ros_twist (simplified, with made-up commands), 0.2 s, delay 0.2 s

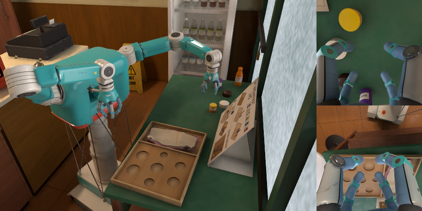R 329 -163 221, 0 -1 -100, 54 84 -1, 32, tips 0 -22 123, 23 0 123, 0 23 123, -23 0 123. L 534 444 100, 0 0 -100, -53 -85 0, 69, tips 0 41 123, 42 0 123, 0 -41 123, -41 0 123. Base. Camera 1019 -758 841, -49 68 -55, 82 57 -3

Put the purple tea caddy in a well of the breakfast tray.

right_twist: {linear: {x: 0.000, y: 0.000, z: 0.000}, angular: {x: 0.00, y: 0.00, z: 0.00}}
right_gripper: {position: 0.032}
right_thumb: {thumb_x: 0.000, thumb_y: 0.000, thumb_z: 0.000}
right_index: {index_x: 0.000, index_y: 0.000, index_z: 0.000}
right_middle: {middle_x: 0.000, middle_y: 0.000, middle_z: 0.000}
right_ring: {ring_x: 0.000, ring_y: 0.000, ring_z: 0.000}
left_twist: {linear: {x: -0.046, y: 0.233, z: 0.000}, angular: {x: 0.00, y: 0.00, z: 0.00}}
left_gripper: {position: 0.070}
left_thumb: {thumb_x: 0.000, thumb_y: 0.000, thumb_z: 0.000}
left_index: {index_x: 0.000, index_y: 0.000, index_z: 0.000}
left_middle: {middle_x: 0.000, middle_y: 0.000, middle_z: 0.000}
left_ring: {ring_x: 0.000, ring_y: 0.000, ring_z: 0.000}
cmd_vel: {linear: {x: 0.000, y: 0.000}, angular: {z: 0.00}}
